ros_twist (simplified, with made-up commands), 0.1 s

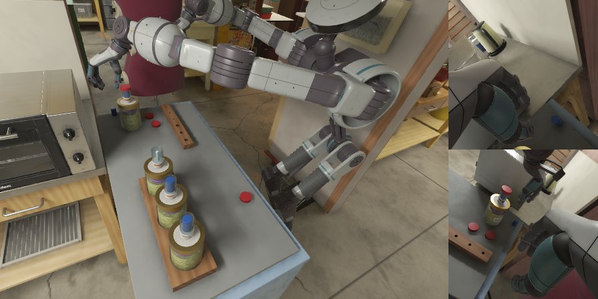R 660 -381 256, 1 -1 -100, 96 26 0, 47, tips 22 24 153, 34 91 155, 9 92 155. L 953 -246 185, 0 0 -100, -99 11 0, 36, tips 21 -30 153, 34 -86 155, 9 -86 154. Camera 783 772 673, -27 -71 -64, -96 27 11

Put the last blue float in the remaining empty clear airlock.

right_twist: {linear: {x: -0.001, y: -0.002, z: 0.000}, angular: {x: 0.00, y: 0.00, z: 0.00}}
right_gripper: {position: 0.047}
right_thumb: {thumb_x: 0.000, thumb_y: 0.000, thumb_z: 0.000}
right_index: {index_x: 0.000, index_y: 0.000, index_z: 0.000}
right_middle: {middle_x: 0.000, middle_y: 0.000, middle_z: 0.000}
left_twist: {linear: {x: 0.019, y: -0.081, z: -0.171}, angular: {x: 0.02, y: -0.03, z: 0.13}}
left_gripper: {position: 0.036}
left_thumb: {thumb_x: 0.000, thumb_y: 0.000, thumb_z: 0.000}
left_index: {index_x: 0.000, index_y: 0.000, index_z: 0.000}
left_middle: {middle_x: 0.000, middle_y: 0.000, middle_z: 0.000}
